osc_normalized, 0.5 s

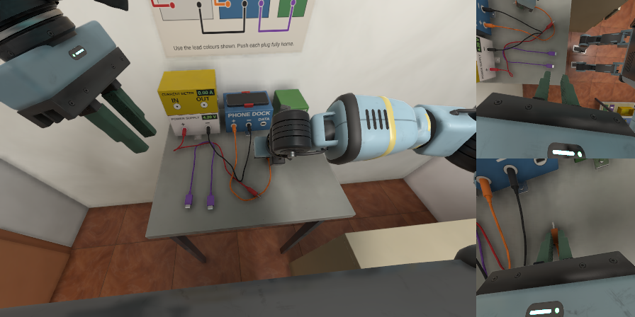R 538 -129 18, 48 -1 -88, -3 -100 0, 11. L 400 117 252, -4 -31 -95, -99 14 0, 21. Base. Head -5 52. Camera 213 -7 424, 61 -5 -79, -9 -100 0

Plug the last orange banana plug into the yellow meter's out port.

[-0.122, 0.156, 0.304, 0.002, -0.004, 0.014, 1.00, -0.008, 0.091, 0.002, -0.002, -0.001, -0.362, 0.61, 0.000, 0.000, 0.000, 0.000, 0.000]
